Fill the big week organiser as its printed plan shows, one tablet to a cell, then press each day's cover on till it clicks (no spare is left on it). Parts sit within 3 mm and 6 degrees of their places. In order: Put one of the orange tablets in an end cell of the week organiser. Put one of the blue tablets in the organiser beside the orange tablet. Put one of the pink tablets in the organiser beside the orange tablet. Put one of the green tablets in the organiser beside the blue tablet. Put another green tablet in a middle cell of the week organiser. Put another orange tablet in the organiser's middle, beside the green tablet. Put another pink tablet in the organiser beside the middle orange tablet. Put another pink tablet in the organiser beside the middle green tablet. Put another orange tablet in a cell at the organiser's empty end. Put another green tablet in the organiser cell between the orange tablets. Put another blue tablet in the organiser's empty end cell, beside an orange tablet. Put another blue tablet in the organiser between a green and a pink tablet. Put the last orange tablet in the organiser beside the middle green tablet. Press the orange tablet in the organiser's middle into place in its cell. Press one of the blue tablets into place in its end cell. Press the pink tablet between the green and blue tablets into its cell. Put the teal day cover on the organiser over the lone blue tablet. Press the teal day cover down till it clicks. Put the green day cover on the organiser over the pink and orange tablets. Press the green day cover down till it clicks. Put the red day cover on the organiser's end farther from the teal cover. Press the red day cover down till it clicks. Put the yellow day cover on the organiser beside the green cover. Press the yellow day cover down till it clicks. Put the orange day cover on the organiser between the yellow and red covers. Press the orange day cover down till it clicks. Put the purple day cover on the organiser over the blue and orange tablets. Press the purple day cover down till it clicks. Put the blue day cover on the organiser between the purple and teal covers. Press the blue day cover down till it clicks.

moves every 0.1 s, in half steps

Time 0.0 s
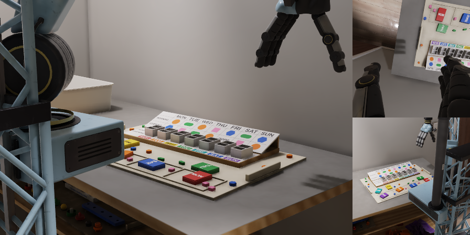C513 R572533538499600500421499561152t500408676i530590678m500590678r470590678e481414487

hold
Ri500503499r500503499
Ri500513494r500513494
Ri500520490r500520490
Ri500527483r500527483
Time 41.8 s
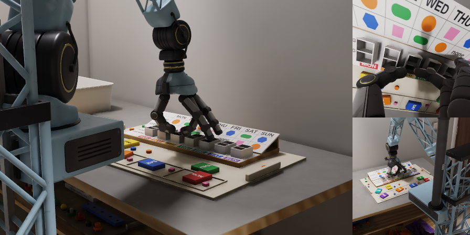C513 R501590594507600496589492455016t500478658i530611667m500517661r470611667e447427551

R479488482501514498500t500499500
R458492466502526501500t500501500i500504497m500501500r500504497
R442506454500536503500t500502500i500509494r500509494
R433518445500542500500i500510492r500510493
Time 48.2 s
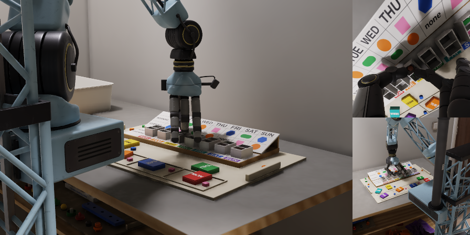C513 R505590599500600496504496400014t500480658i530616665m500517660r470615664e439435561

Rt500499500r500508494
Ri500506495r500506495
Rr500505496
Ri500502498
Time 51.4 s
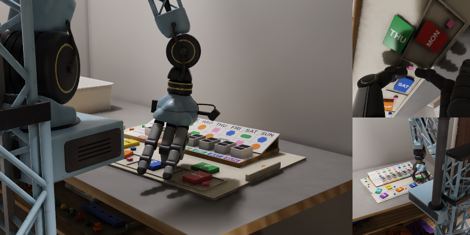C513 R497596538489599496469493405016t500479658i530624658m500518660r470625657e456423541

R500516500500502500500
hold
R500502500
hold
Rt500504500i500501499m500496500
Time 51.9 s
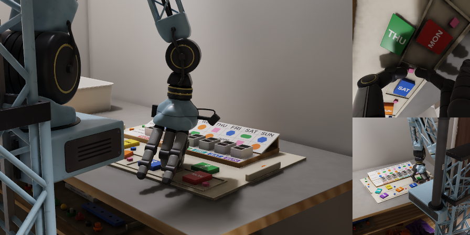C513 R497599538489599496468493405016t500479658i530624658m500518660r470625657e458424542

Rt500505500m500495500
Rt500505500m500495500
Rt500504500m500495500
Rt500499500m500499500
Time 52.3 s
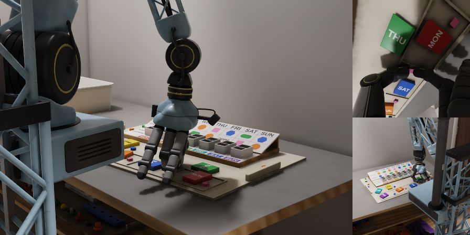C513 R497599538489599496468493405007t500484658i530623659m500514661r470625657e458424542

Rt500500499i500500499m500497498r500498502
Ri500498502r500496503
Rt500502499i500497502m500497499r500495504
Ri500499501r500495504
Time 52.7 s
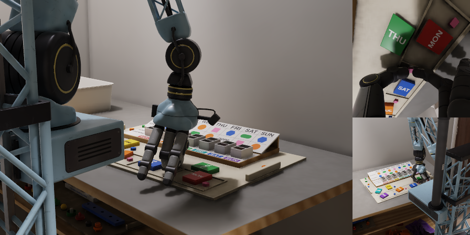C513 R497599538489599496468493405006t500483658i530620662m500513660r470622660e458424542

Ri500499500r500493505
Ri500501499r500493505
R500500503
R501492506500496500500i500496503
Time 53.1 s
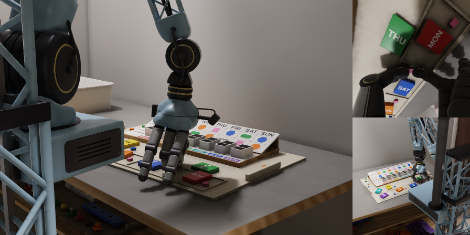C513 R497599539489599496468493405006t500483658i530618663m500513660r470614665e458424542

R503480512500492500500
R510472527500482500500
R517470545500472500500
R524470568501458498500
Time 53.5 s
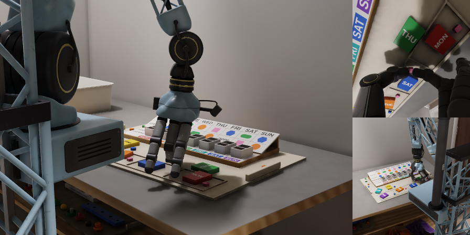C513 R498595542490599495476493403006t500483658i530614666m500512660r470613666e453422541

R528468583501448498500
R534468598503438500500
R537472607502432501500
R541476613502428501500
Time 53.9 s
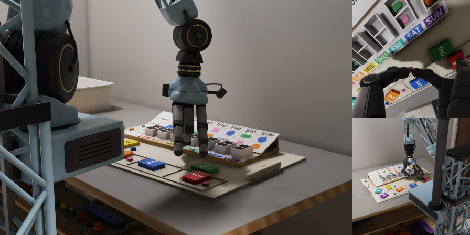C513 R505588562493599493520494402006t500483658i530614666m500512660r470613666e450423544

R540480614503430500500
R537486605503434500500
R534496592502440501500
R525510571502454501500
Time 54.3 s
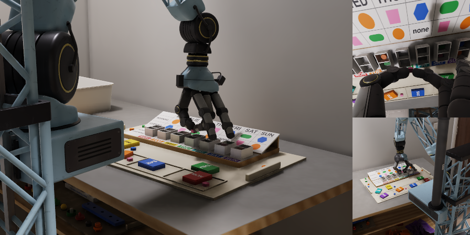C513 R513585583496599490562495422006t500483658i530614666m500512660r470613666e452428550

R517518550503470500500
R508518526503484500500
R504514511
hold
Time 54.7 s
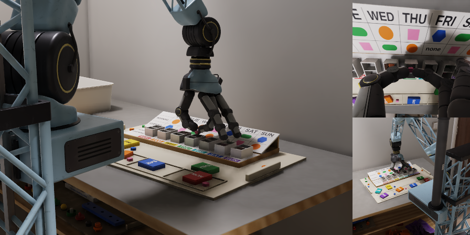C513 R515589590497599490573495432006t500483658i530614666m500512660r470613666e455432554

hold
R498500499
hold
hold
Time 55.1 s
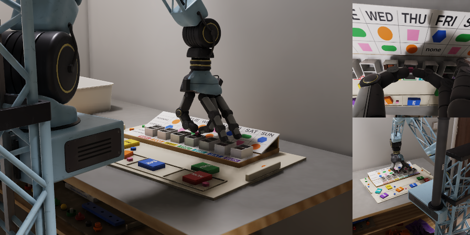C513 R515589590497600491573496432006t500483658i530614666m500512660r470613666e455432555

hold
hold
R501506498
R500510497t500501499m500498499
R500510497t500501500m500499500
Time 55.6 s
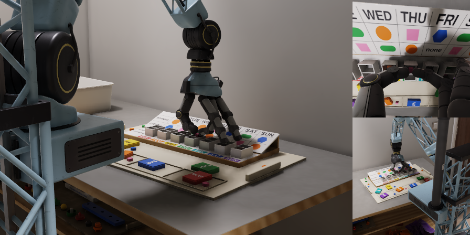C513 R515590590497600491573496432006t500483658i530614666m500512660r470613666e456432555

Rt500499500m500501500
hold
Rt500498500m500502500
Rt500498500
Rt500496500m500503500
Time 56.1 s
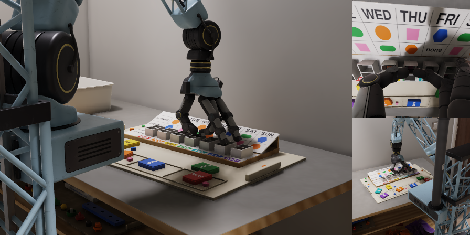C513 R515591590497600491573496432009t500482658i530614666m500514660r470613666e456432555

hold
Rt500497501
Rt500499500
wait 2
R489486494500492500500t500501501i500504497m500501500r500504497
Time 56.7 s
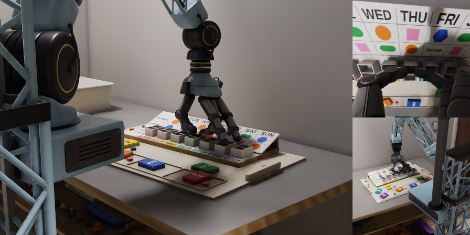C513 R515591590497600491573496432014t500480657i530614666m500516660r470613666e456432555

R476474485501480498500r500505497
R451470469502458497500t500501500i500506495r500507495
R429478455502436497500i500506495r500506495
R410486443502418497500i500506495r500505496
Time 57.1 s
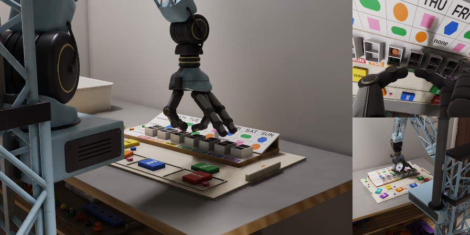C513 R507586584501600492588495453014t500480658i530619661m500517660r470620661e451425546

R405490440504412498500i500505496r500504497
R421494449504428498500r500502498
R446498465503454500500
R473500482500478500500r500502498
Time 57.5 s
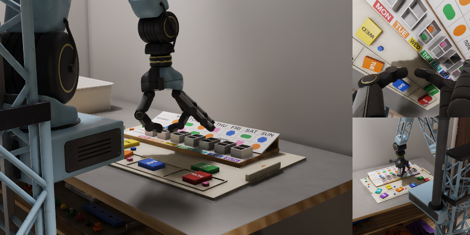C513 R491585574506600497600494501014t500480658i530625657m500517660r470621660e446417532

Rr500505496
hold
Rr500502498
hold
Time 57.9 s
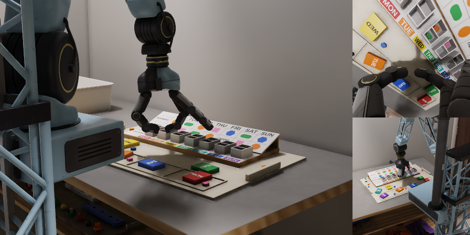C513 R490585574506600497600494504014t500481658i530625657m500517660r470625657e446416531

hold
R500502500
Re505496506
hold
Re508492513
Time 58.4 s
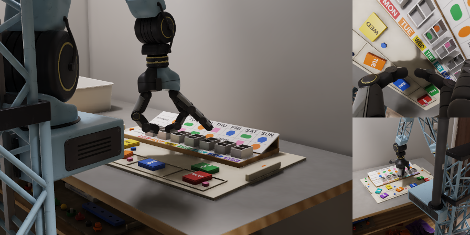C513 R490585574506600496600494504014t500481658i530625657m500517660r470624657e447416532

Re508490519
Re509488522
Re510488523
Re512488524
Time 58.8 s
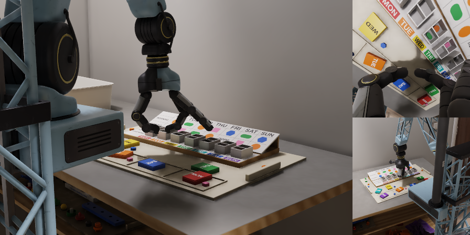C513 R490585574506600496600494504014t500481658i530625657m500517660r470624657e449414536

Re514486525
Re516486529
Re517484530
Re521484533
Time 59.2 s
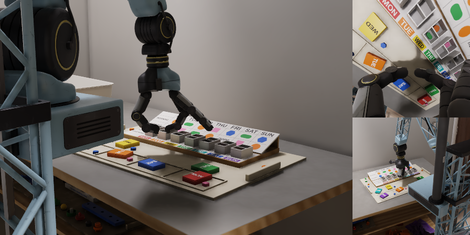C513 R490585574506600496600494504014t500481658i530625657m500517660r470624657e451411541

R500502500e522484534
Re525484534
Re525484534
Re525484534
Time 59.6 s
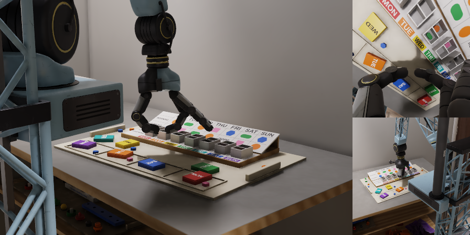C513 R490585574506600496600494504014t500481658i530625657m500517660r470624657e456408548

Re527484535
Re528486533
Re529486531
Re529488531
